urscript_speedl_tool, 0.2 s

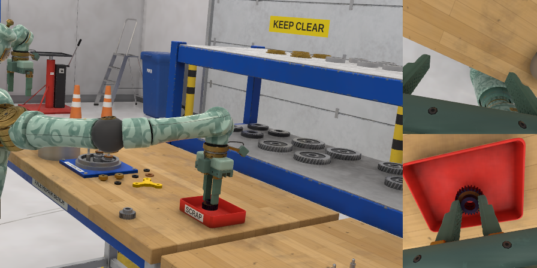R 68 481 1533, -1 100 0, 59 0 -81, 25. L -681 339 2258, -1 100 0, 77 1 -64, 110. Base. Camera 537, 2 19 98, 100 -9 0

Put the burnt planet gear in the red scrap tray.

speedl(in_tool([-0.002, -0.001, 0.077, 0.00, 0.00, 0.00]), a=5) # right
rq_move(254) # right
speedl(in_tool([0.000, 0.000, 0.000, 0.00, 0.00, 0.00]), a=5) # left
rq_move(0) # left
set_base([0.000, 0.000, 0.00])
